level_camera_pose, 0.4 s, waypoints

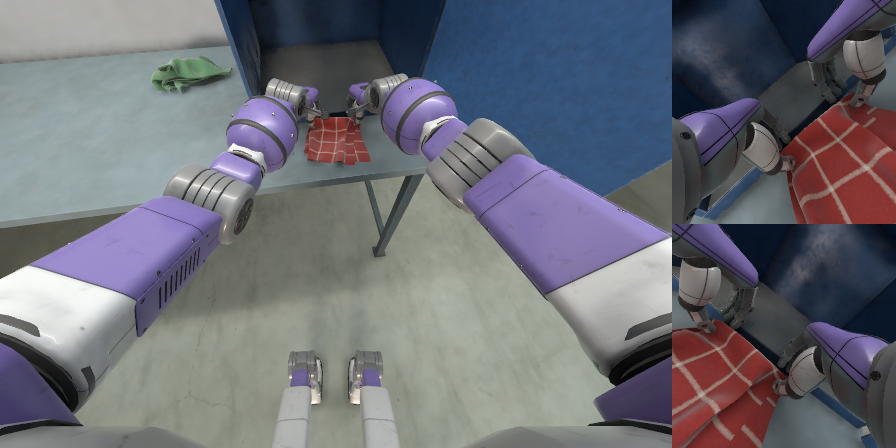R 56 454 615, -8 96 26, -28 -27 92, 22, tips 15 29 124, 21 65 125, 4 65 125, -13 65 122. L -68 455 605, 4 96 27, -14 28 -95, 19, tips 15 -29 124, 21 -65 125, 4 -62 125, -12 -63 120. Base. Head 0 62. Camera 1284, 0 88 47, 100 0 0
R514614404492596526472473592022t500500500i500500500m500500500r500500500 L483614401504596527486528405019t500500500i500500500m500500500r500500500 B500500500 E500500

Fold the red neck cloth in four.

R514598402492596525472474592022i500501500 L483598400505596526485526405023i500499500m499496501r499497501
